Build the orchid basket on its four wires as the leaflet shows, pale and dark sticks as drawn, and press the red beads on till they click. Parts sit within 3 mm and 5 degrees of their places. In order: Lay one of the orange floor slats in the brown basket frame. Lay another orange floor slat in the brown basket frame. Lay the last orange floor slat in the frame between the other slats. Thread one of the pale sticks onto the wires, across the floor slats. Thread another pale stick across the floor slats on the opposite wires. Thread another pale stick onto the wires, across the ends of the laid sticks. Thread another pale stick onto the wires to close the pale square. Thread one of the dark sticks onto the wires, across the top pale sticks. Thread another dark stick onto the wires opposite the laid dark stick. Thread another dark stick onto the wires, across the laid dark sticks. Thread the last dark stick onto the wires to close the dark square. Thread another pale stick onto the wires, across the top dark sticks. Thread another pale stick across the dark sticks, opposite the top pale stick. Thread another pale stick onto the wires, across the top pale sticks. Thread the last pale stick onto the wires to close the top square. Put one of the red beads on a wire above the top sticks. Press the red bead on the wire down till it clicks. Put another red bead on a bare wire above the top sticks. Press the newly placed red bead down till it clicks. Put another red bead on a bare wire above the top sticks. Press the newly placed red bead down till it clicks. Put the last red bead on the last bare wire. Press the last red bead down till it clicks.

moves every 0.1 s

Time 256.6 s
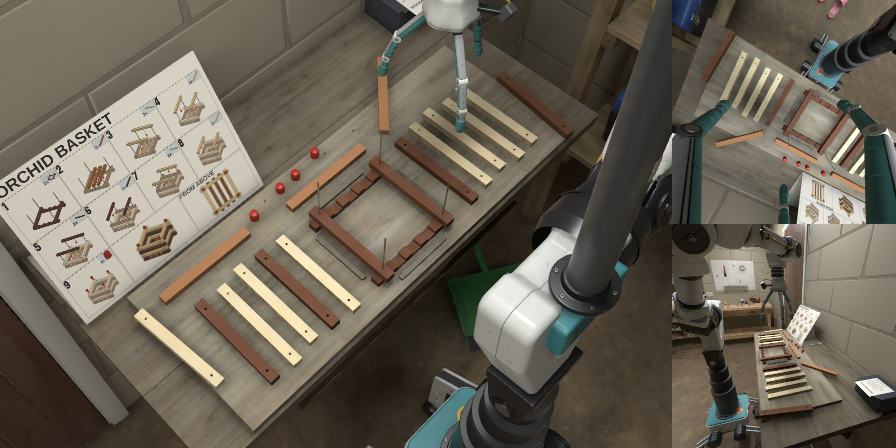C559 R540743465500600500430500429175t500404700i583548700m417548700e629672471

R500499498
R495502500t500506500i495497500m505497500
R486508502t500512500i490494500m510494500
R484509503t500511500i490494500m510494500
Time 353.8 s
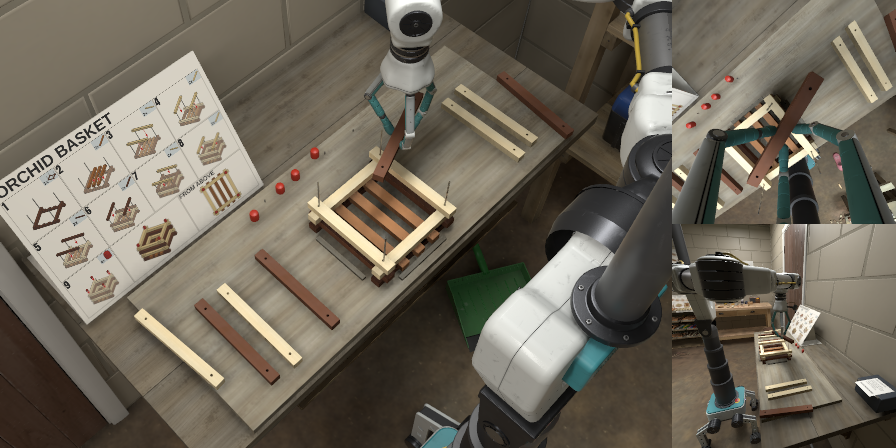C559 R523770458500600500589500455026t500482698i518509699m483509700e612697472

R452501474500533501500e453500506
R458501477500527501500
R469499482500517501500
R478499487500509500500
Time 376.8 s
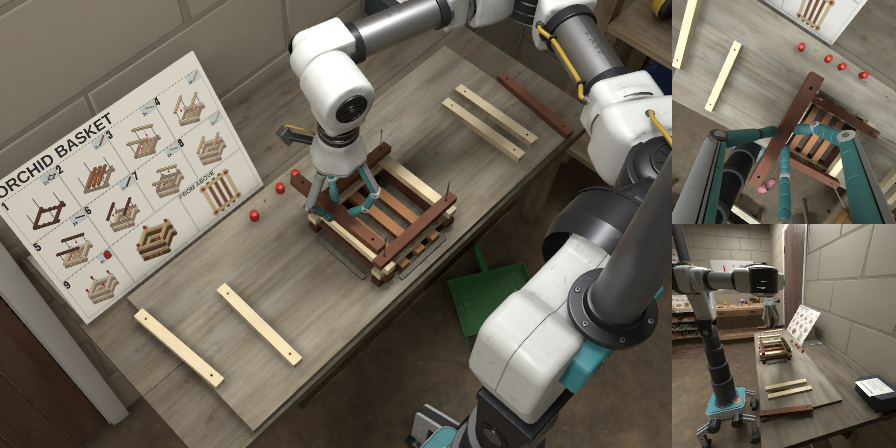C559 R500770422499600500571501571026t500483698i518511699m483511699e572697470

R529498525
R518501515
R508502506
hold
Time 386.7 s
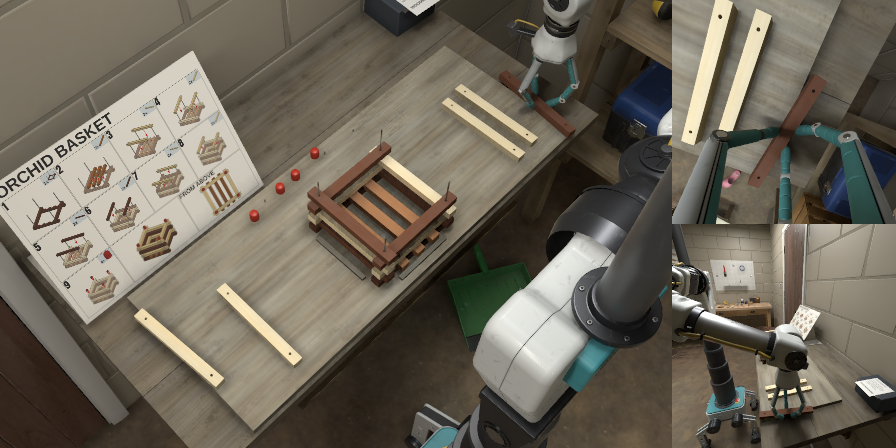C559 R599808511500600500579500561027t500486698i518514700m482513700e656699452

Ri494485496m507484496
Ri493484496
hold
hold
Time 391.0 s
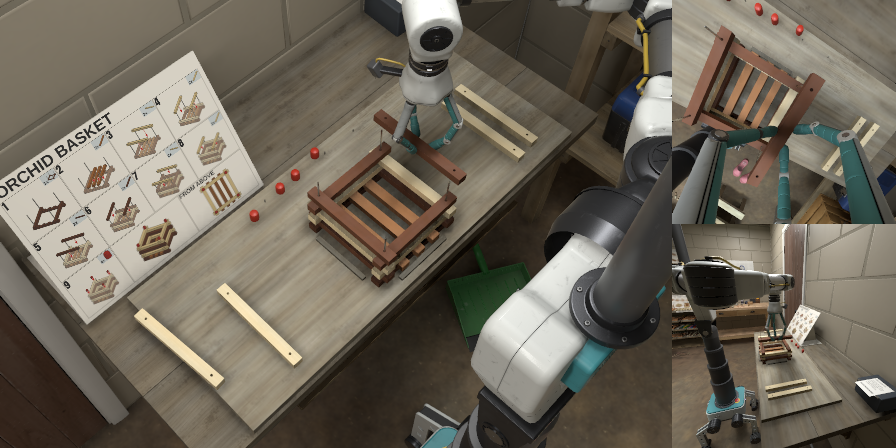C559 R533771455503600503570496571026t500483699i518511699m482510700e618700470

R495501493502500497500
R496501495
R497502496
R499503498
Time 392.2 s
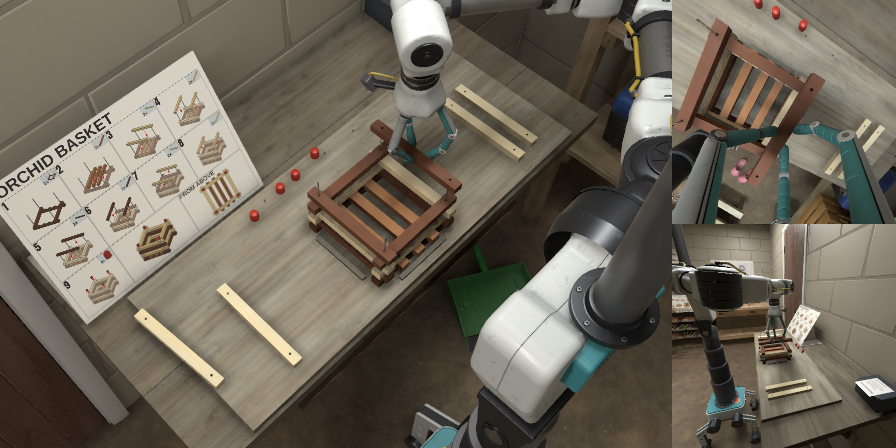C559 R532776454505600504570494571026t500483699i518511699m482510700e615702471

hold
R500505498
R500513498e501501499
R500522498
R500527498
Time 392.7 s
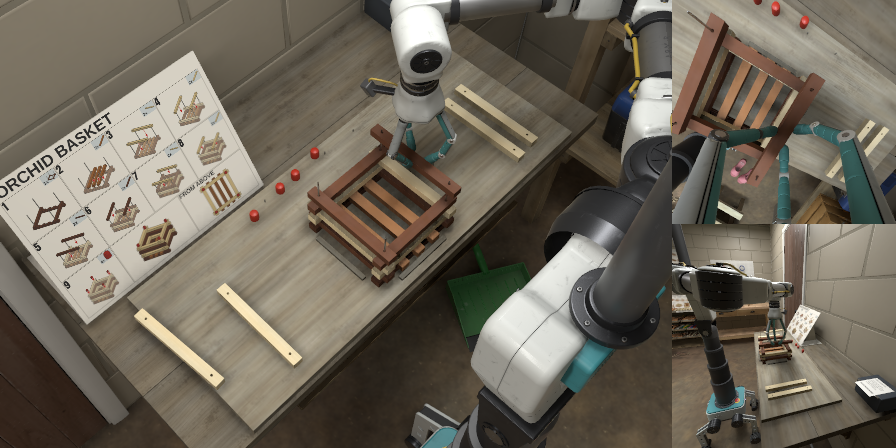C559 R532781454505600504570494571026t500483699i518511699m482510700e614702471

R500525498
R500518498
hold
R500503498
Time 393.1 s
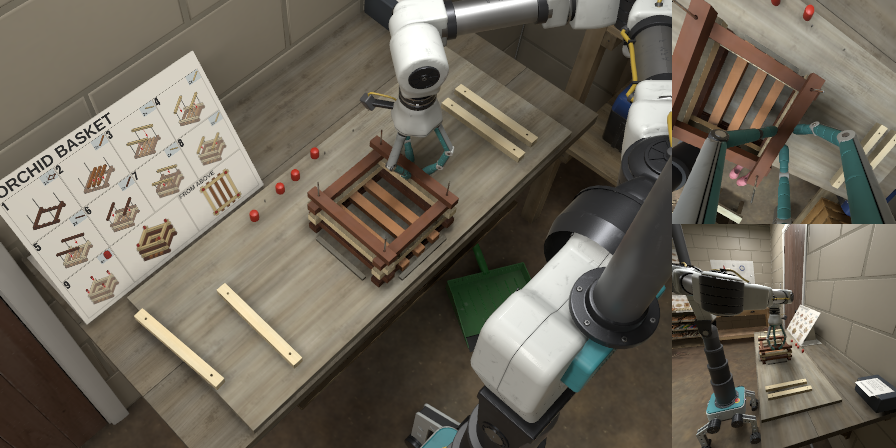C559 R532788454505600504570494571026t500483699i518511699m482510700e614705471

hold
R500499499
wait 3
Rt500508498i500499500m501500500
Rt500499500i500500501m500500501
Ri501500500m499500500
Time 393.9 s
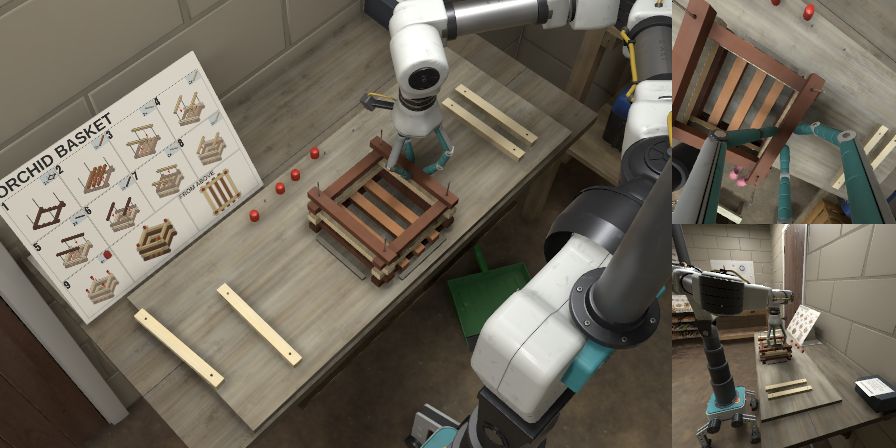C559 R532788454505600504570494571029t500482699i518512700m482512701e614705471

Rt500498500m498499500
R501498500t500498500i502500499m498500499
R502497500t500498500i503501500m497501500
R503490501t500493500i506503500m495502500
R504484502i504502500m496502500
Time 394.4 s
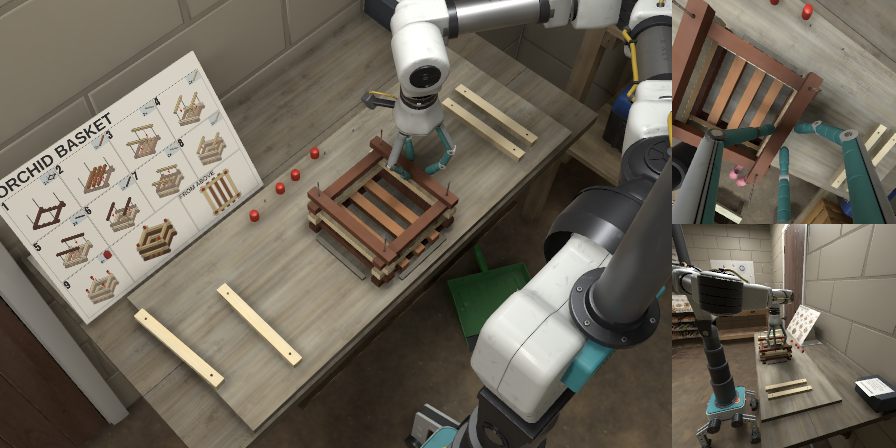C559 R533788454505600504570494571036t500477699i522513700m478513700e615705471

R511478510
R521479520
R535486535499500501500
R546495546499500502500
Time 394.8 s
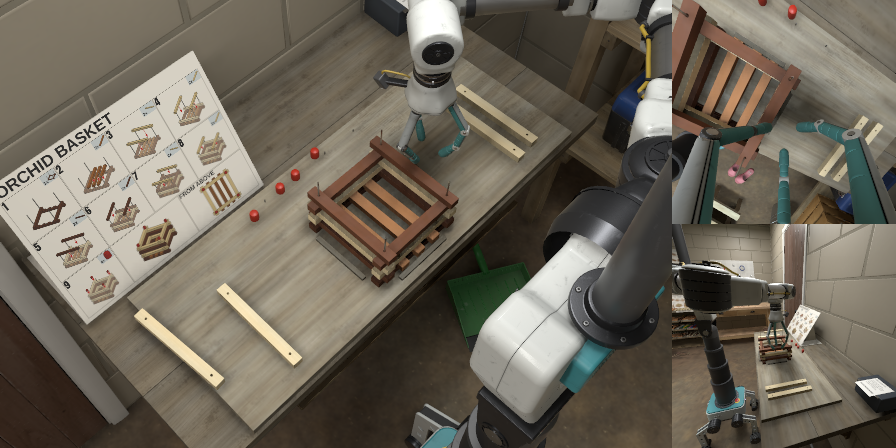C559 R539781461504600504570494571042t500473699i524514700m476514700e624701469

R552505552499500502500
R552511553499501502500
R551518551499501502500
R548525549499501502500
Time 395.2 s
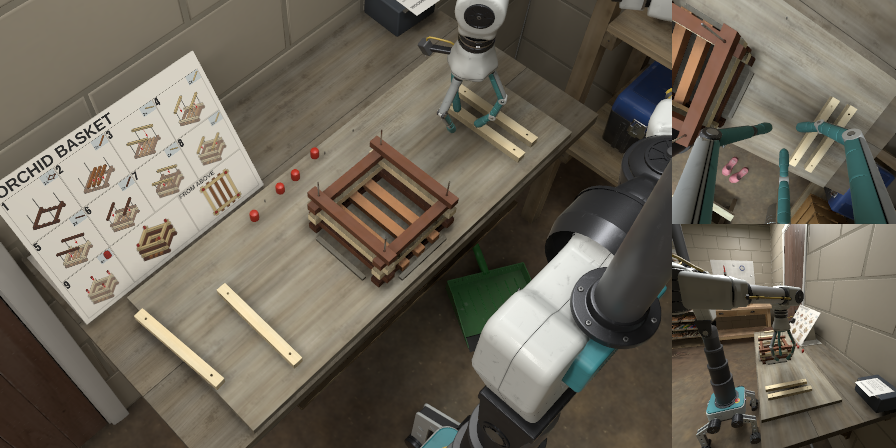C559 R557785481501600501571498571043t500473699i524514700m476514700e642700461

R541534541499500501500
R531539531499500501500
R518536518
R508527507
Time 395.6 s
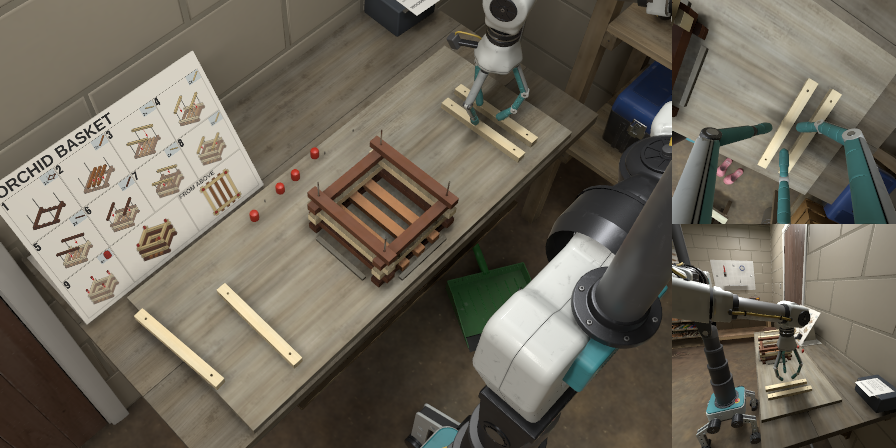C559 R569798494500600499571501571043t500473699i524514700m476514700e647701458

R502515500
hold
R500500498
hold
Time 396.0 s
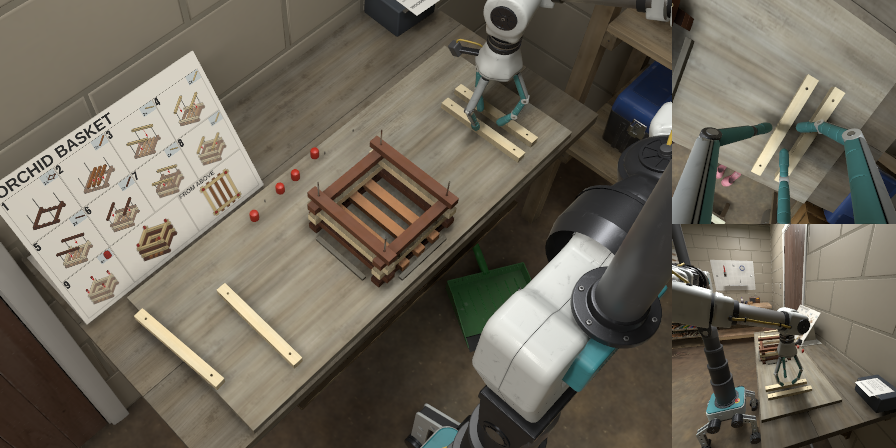C559 R570802494500600500571500571043t500473699i524514700m476514700e647702458

hold
R500504499
R501511499
R501515499
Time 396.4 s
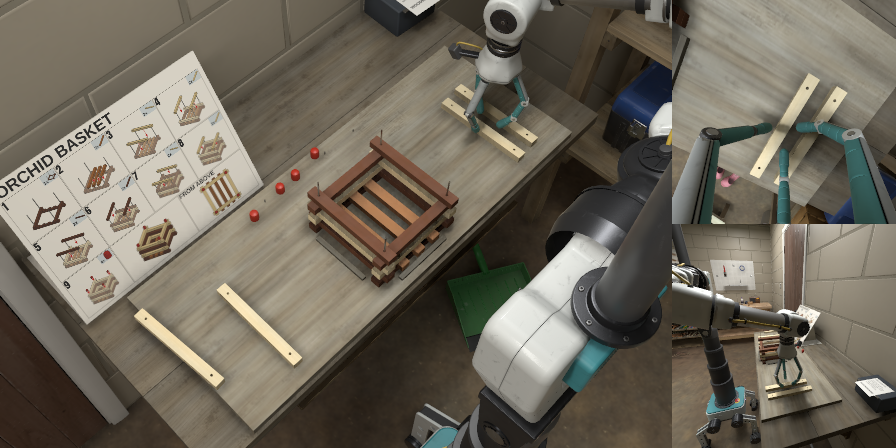C559 R570805494500600500571500571043t500473699i524514700m476514700e647702458

R501515499
R500510499
hold
hold
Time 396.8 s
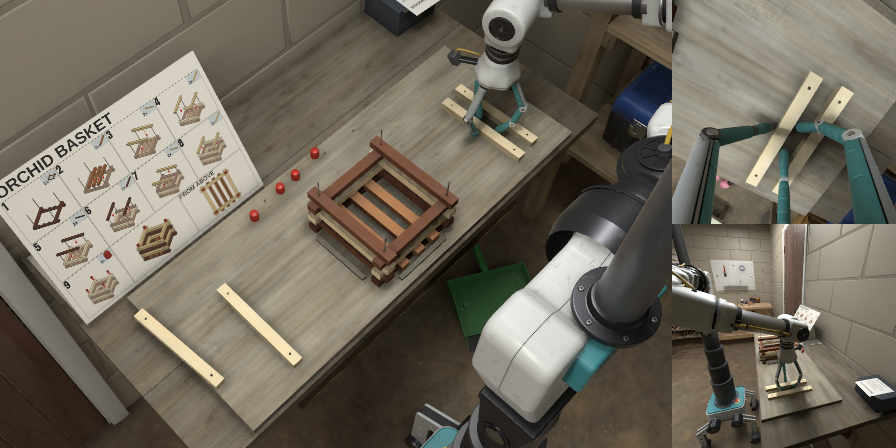C559 R570808495500600500571500571043t500473699i524514700m476514700e646703459

hold
Rt500507501i493496500m507496500
Rt500510499
Rt500511498
Rt500512497
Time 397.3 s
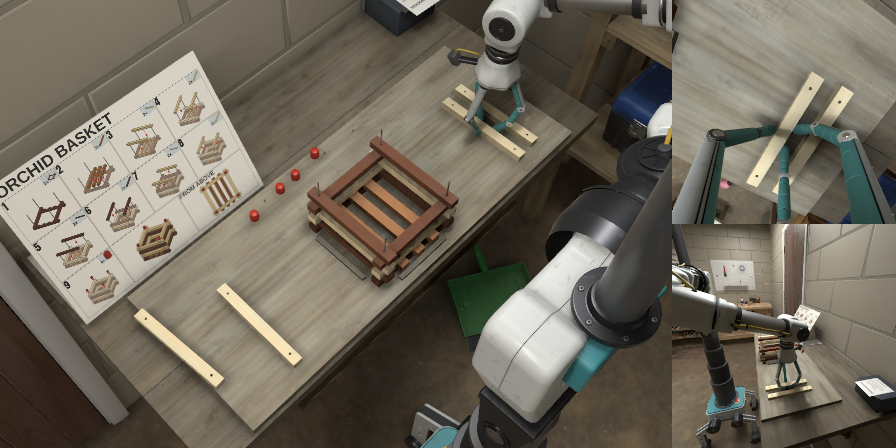C559 R570808494500600500571500571028t500481699i518511700m482511700e646703459

Rt500512497i499497500m502497499
Rt500512497i498495499m503495498
Rt500513496i497492498m504492497
Ri497489498m504489497
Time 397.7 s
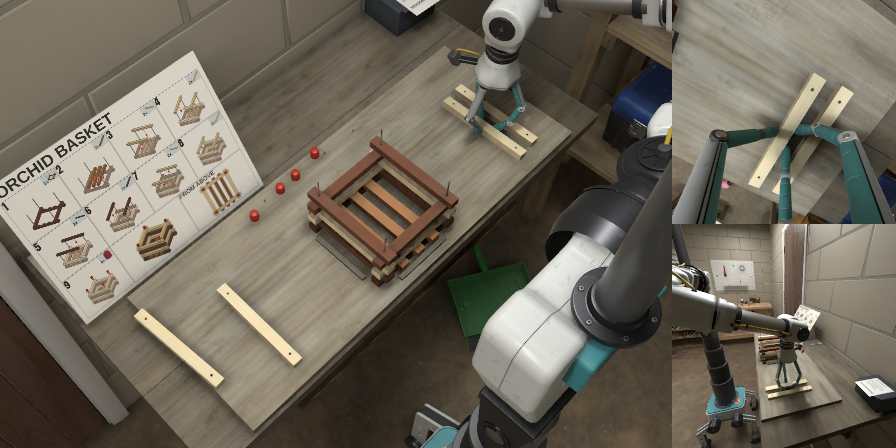C559 R570808494500600500571500571027t500485698i518513700m482513700e646703459

Ri496486497m504486497
Ri495486497m505485497
hold
hold
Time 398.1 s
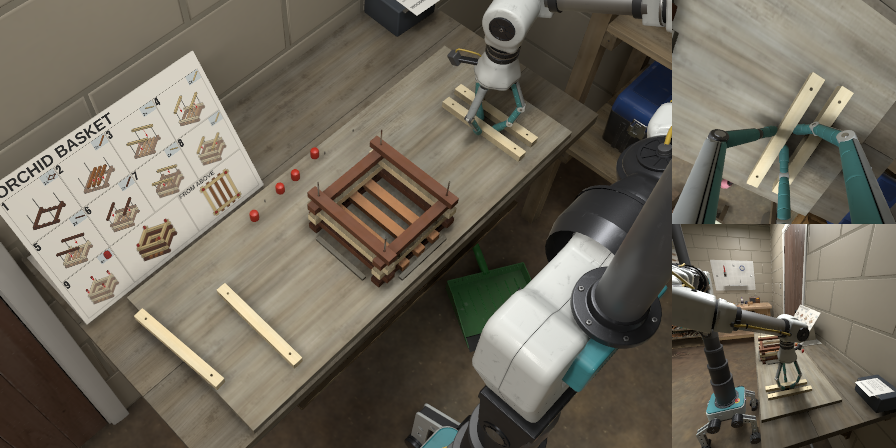C559 R571808494500600500571500571026t500483699i517510700m482510699e646703459

R500492498
R500484498500501500500
R498469497500505500500
R494457495500511500500
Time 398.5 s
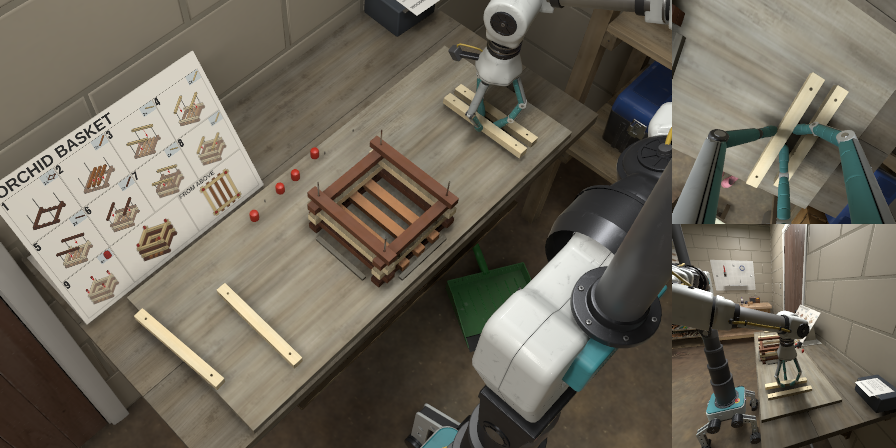C559 R570804494500600500572500569026t500483699i517510700m482510699e647702458

R487447489500521500500
R478443484500529500500e498489503
R468447476500534500500
R459453470500536499500
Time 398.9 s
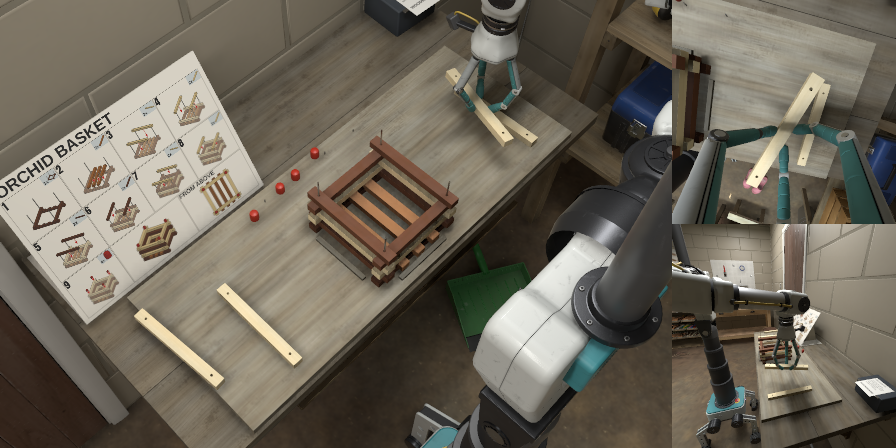C559 R563785490499600500590501543026t500483699i517510700m482510699e646699459

R451463465500537499500
R446471462500538500500
R444480460500538500500
R443486458499538500500e454502519
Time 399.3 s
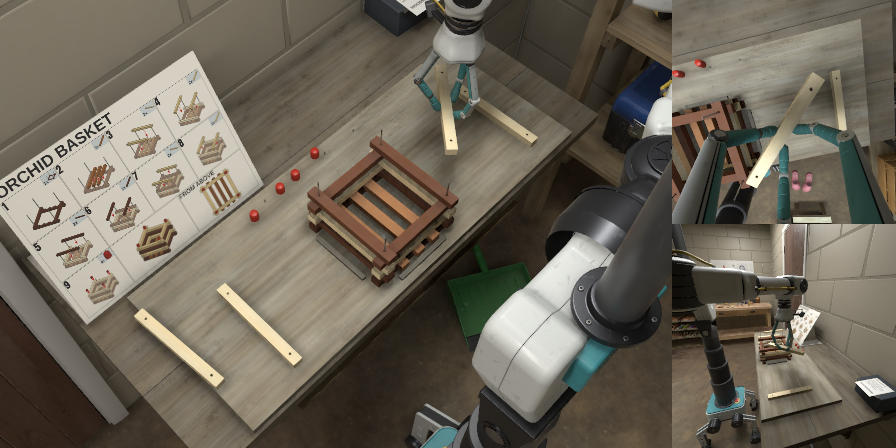C559 R545774477500600501600500498026t500483699i517510700m482510699e633699465

R443491458499538500500e447500518
R442492458499537500500
R444493459500537500500
R446493461500535500500
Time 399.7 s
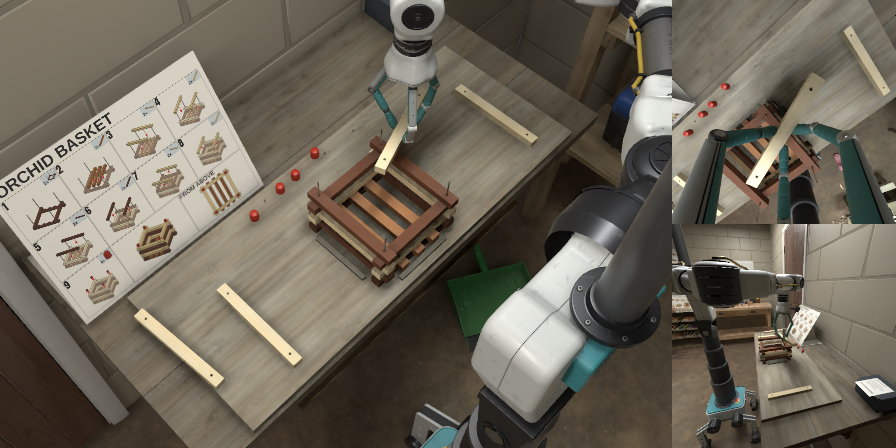C559 R524771462500600500589500454026t500483699i517510700m482510699e612699472

R452495465500528501500
R459496470500520501500
R471499478500512501500
R482502485
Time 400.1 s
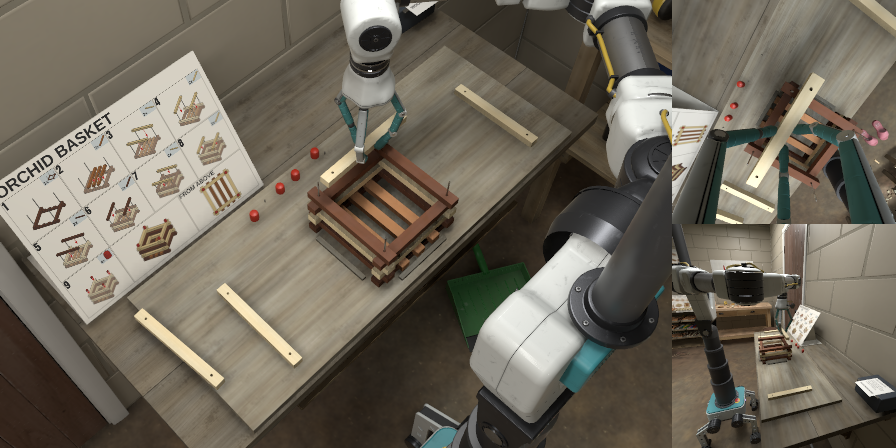C559 R509770451500600500572500431026t500483699i517510700m482510699e595701473

R492502492
hold
hold
hold
hold
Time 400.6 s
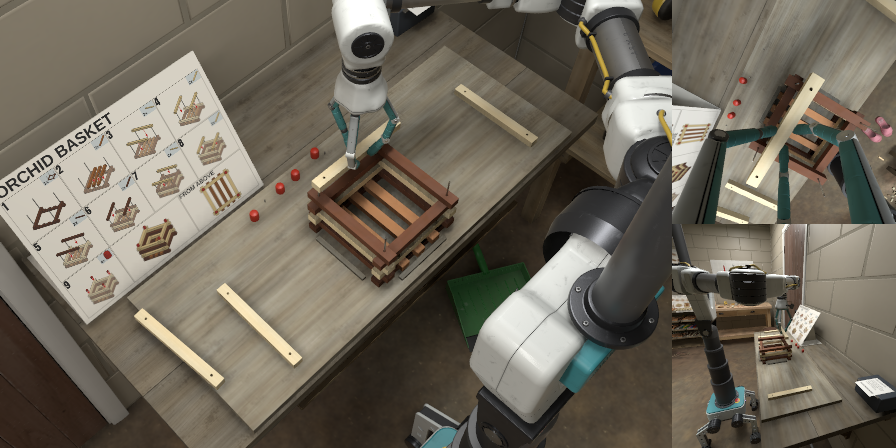C559 R507771450499600500571500430026t500483699i517510700m482510699e593701473

hold
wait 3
R499499500500500499500
R497500501
R495501502500500498500
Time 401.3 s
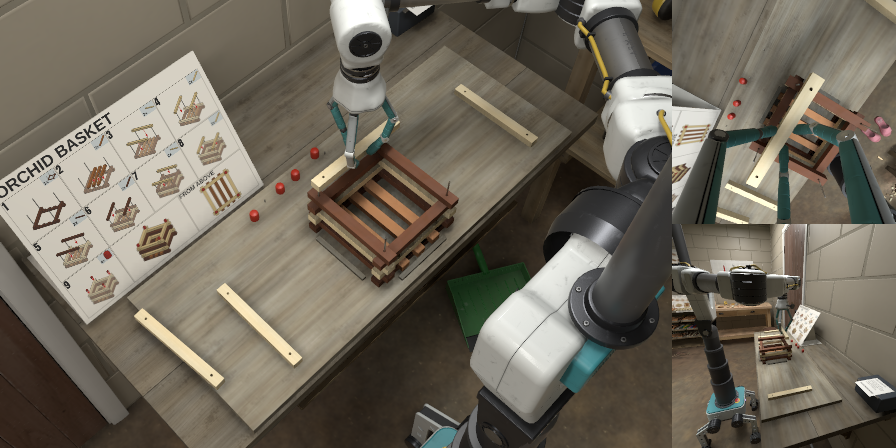C559 R506771450500600499571499430026t500483699i517510700m482510699e592701473

R495501503
R495501503500500498500
R496501503
R495501502500500499500
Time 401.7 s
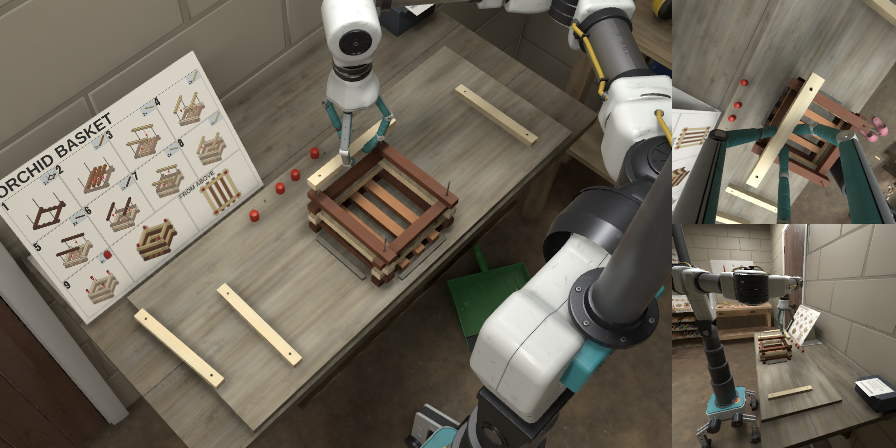C559 R505772452502600499571498430026t500483699i517510700m482510699e589701473

R496502502500500499500
R498504501
R500505499
R500506499
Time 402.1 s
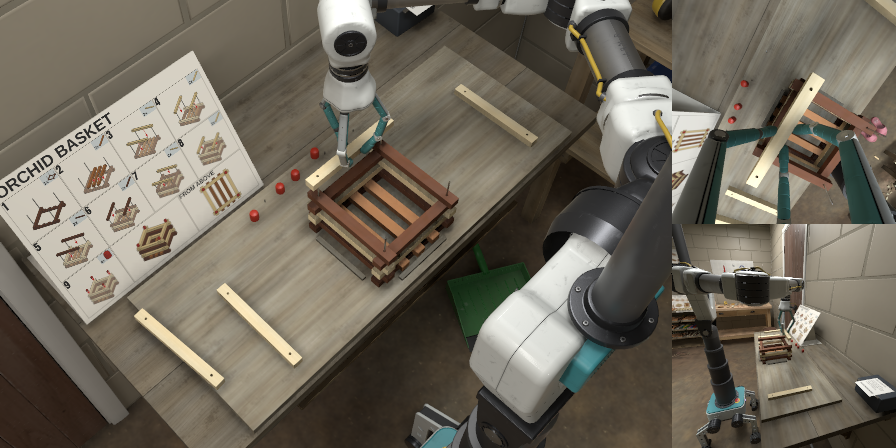C559 R504774452503600499571497430026t500483699i517510700m482510699e588702473

R500505498
R500506499
R500505498
hold
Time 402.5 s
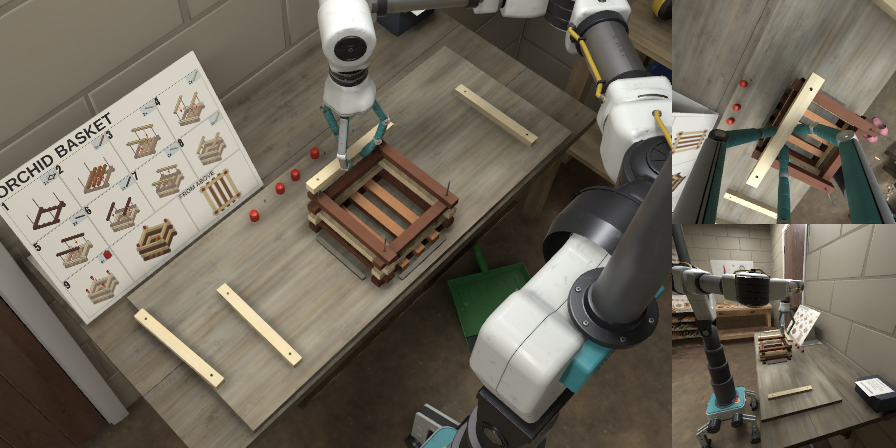C559 R504776452503600499571497430026t500483699i517510700m482510699e588703472

hold
hold
R500503499
R500508499
R500515499
